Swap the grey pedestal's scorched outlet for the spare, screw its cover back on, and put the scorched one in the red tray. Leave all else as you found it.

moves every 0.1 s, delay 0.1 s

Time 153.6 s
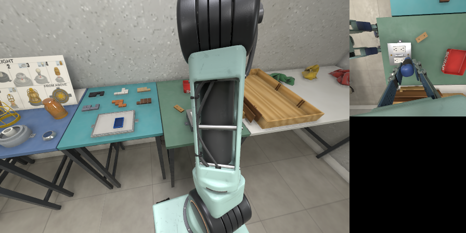C546 R534583386496600498465501594031e515511303

R500503499500559500500
R500503499500561500500
R500503499500561499500e487501496
R500503499500561500500
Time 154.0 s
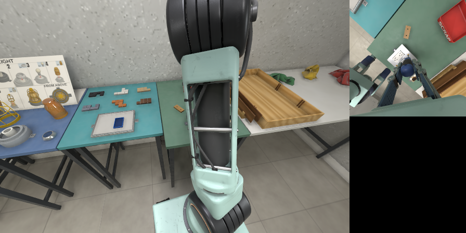C546 R534583386496600501544501590031e512510301

R499503499500561500500
R499503499500560499500e482504500
R499503500500561499500
R499503500500561499500
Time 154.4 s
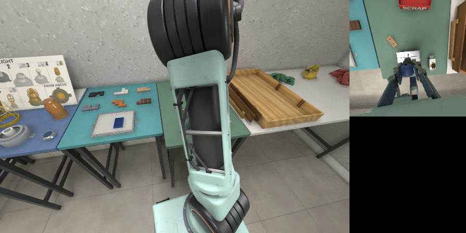C546 R534583385497600504597502523031e506511300

R499503500500560500500e476511507
R499503501500560500500
R498503501499561499500
R498503501499561499500e472519515
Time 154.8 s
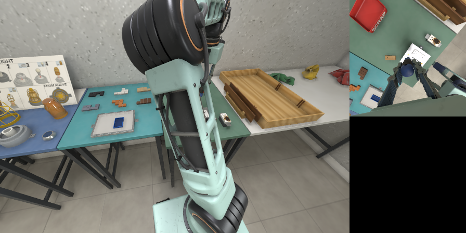C546 R533583385500600504579503439031e497515302

R499503501500561499500
R499502501500561499500
R499502502500561499500e479525520
R500502502500561500500
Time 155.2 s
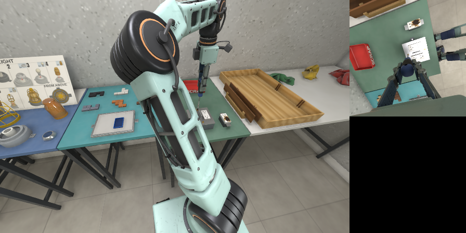C546 R533584386503600502503502400031e487523308

R500502502500560499500
R500502501500558499500e488523519
R500502501500545499500
R500502501500531499500
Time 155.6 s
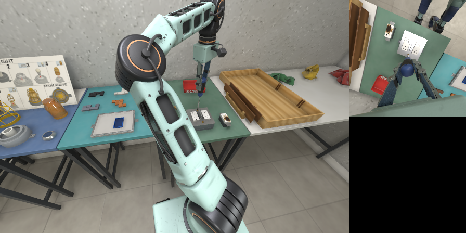C546 R533584386503600498425501434031e482532317

R500502501500516499500
R500502500500506499500
R500502500
hold
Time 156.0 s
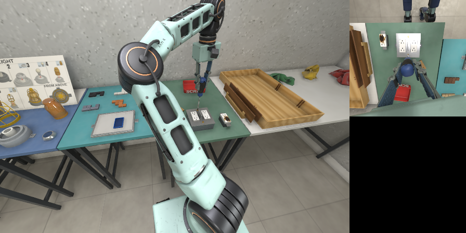C546 R533584386502600497410501457031e481535319

hold
R500500501
R500498500500499500500
R500497500500491500500
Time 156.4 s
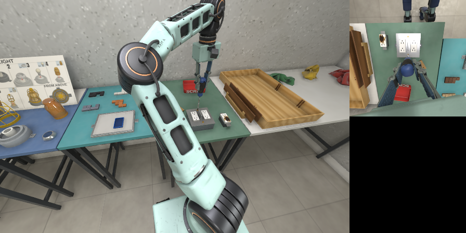C546 R533584386502600497409501458031e481535319

R500498499500479500500
R499499499500462500500e503489489
R499499499500449500500
R499499499500443500500
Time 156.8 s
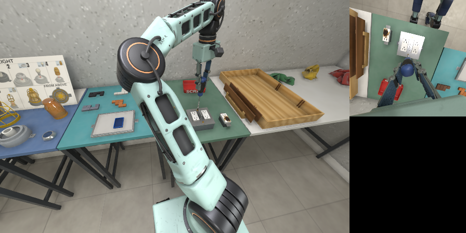C546 R533583386503600498428501431031e482532316

R500500498500441500500e512479481
R501500498500441500500
R500500499500441500500
R501499499500441500500e519481484
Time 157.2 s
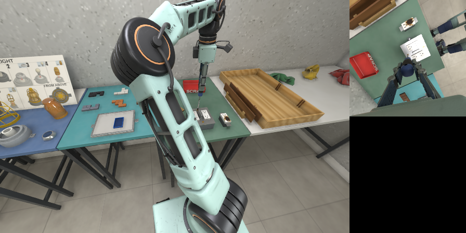C546 R533583386503600501506501400031e488523308

R501499499500441500500
R501500499499441499500
R502500499500441499500
R502500500500441500500e522489493
